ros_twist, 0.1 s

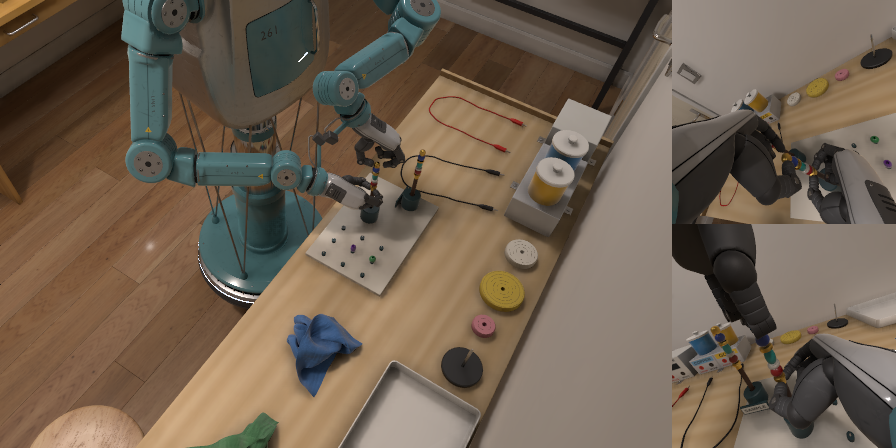R 441 -27 107, 19 84 -50, 98 -22 0, 1, tips 18 34 106, 19 55 108, 6 45 62. L 438 -29 191, 0 0 -100, -79 -61 0, 8, tips 18 -30 106, 18 -63 108, 7 -44 74. Base. Camera 891 -759 1133, -36 47 -81, 75 66 5

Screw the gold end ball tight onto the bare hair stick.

right_twist: {linear: {x: 0.000, y: 0.000, z: 0.000}, angular: {x: 0.00, y: 0.00, z: 0.00}}
right_gripper: {position: 0.001}
right_thumb: {thumb_x: 0.000, thumb_y: 0.000, thumb_z: 0.000}
right_index: {index_x: 0.000, index_y: 0.000, index_z: 0.000}
right_middle: {middle_x: 0.000, middle_y: 0.000, middle_z: 0.000}
left_twist: {linear: {x: -0.010, y: 0.002, z: -0.009}, angular: {x: 0.00, y: 0.00, z: 0.00}}
left_gripper: {position: 0.006}
left_thumb: {thumb_x: 0.000, thumb_y: -0.029, thumb_z: 0.000}
left_index: {index_x: 0.011, index_y: 0.027, index_z: 0.000}
left_middle: {middle_x: 0.000, middle_y: 0.000, middle_z: 0.000}
cmd_vel: {linear: {x: 0.000, y: 0.000}, angular: {z: 0.00}}
